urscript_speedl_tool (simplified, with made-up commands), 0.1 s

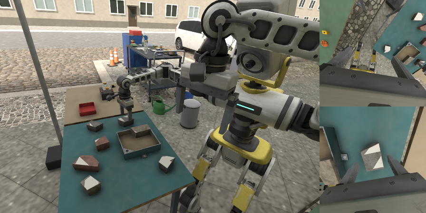R -176 521 821, 0 100 1, -63 -1 77, 79. L 107 209 335, 0 100 0, -73 0 68, 110. Base. Camera 582, 2 48 88, 100 -5 0

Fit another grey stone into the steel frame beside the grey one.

right: speedl(in_tool([-0.001, -0.001, 0.056, 0.00, 0.00, 0.00]), a=5)
right: rq_move(72)
left: speedl(in_tool([0.000, 0.000, 0.000, 0.00, 0.00, 0.00]), a=5)
left: rq_move(0)
set_base([0.000, 0.000, 0.00])
